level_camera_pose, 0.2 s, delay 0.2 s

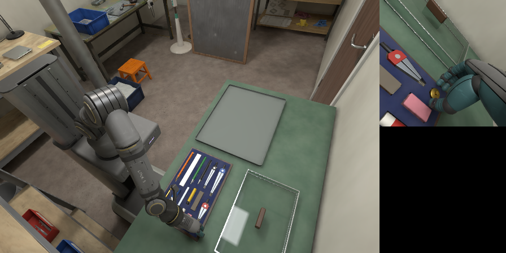R -67 771 136, 0 100 0, 87 0 -49, 26, tips 12 20 104, 18 58 106, 3 58 106. Base. Camera 799, -8 79 61, 99 11 0
R483693284500600500587500451026t500500500i500500500m500500500 B500500500

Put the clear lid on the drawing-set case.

R484690284500600500587500451027t500499500i500501500m500501500
